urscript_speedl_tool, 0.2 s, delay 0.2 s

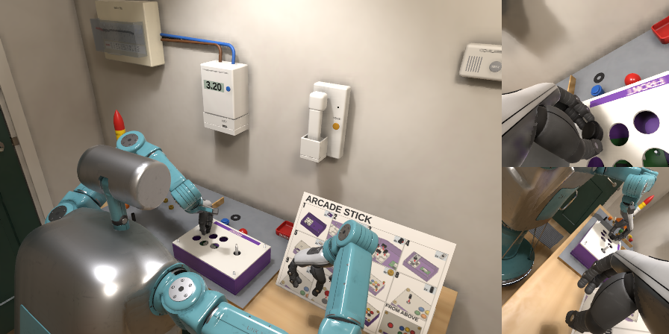R 134 698 677, 0 100 0, -77 0 64, 38, tips 16 20 124, 24 73 125, 7 73 125. L -162 748 991, 0 100 0, -15 0 -99, 26, tips 15 -27 125, 24 -69 125, 6 -68 125. Base. Camera 842, 0 46 89, 100 1 0

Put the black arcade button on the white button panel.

speedl(in_tool([0.000, 0.000, 0.000, 0.00, 0.00, 0.00]), a=5) # right
rq_move(156) # right
set_thumb([0.000, 0.000, 0.000]) # right
set_index([0.000, 0.000, 0.000]) # right
set_middle([0.000, 0.000, 0.000]) # right
speedl(in_tool([0.000, 0.000, 0.000, 0.00, 0.00, 0.00]), a=5) # left
rq_move(181) # left
set_thumb([-0.007, 0.038, 0.005]) # left
set_index([0.003, -0.023, 0.003]) # left
set_middle([0.000, -0.023, 0.003]) # left
set_base([0.000, 0.000, 0.00])
